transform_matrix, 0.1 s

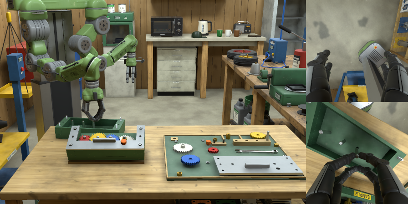R 539 -184 953, 0 0 -100, 35 94 0, 4, tips 19 -10 146, 18 11 146, -18 7 144, -18 -4 144. L 71 468 943, 0 0 -100, 66 -76 0, 126, tips 18 74 147, 18 -74 147, -18 -74 147, -18 74 147. Base. Camera 1748 -1019 1498, -67 68 -31, 71 70 0
right matrix: -0.938 0.346 -0.004 0.539 0.346 0.938 -0.001 -0.184 0.003 -0.002 -1.000 0.953; gripper: 0.004; thumb: 0.019 -0.010 0.146; index: 0.018 0.011 0.146; middle: -0.018 0.007 0.144; ring: -0.018 -0.004 0.144
left matrix: 0.756 0.655 -0.004 0.071 0.655 -0.756 0.000 0.468 -0.003 -0.003 -1.000 0.943; gripper: 0.126; thumb: 0.018 0.074 0.147; index: 0.018 -0.074 0.147; middle: -0.018 -0.074 0.147; ring: -0.018 0.074 0.147
base: 0.000 0.000 0.000

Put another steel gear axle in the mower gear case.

right matrix: -0.939 0.345 -0.006 0.538 0.345 0.939 -0.001 -0.183 0.005 -0.003 -1.000 0.944; gripper: 0.000; thumb: 0.019 0.003 0.140; index: 0.018 -0.007 0.139; middle: -0.018 -0.006 0.138; ring: -0.018 0.010 0.138
left matrix: 0.756 0.655 -0.003 0.070 0.655 -0.756 0.001 0.468 -0.002 -0.003 -1.000 0.943
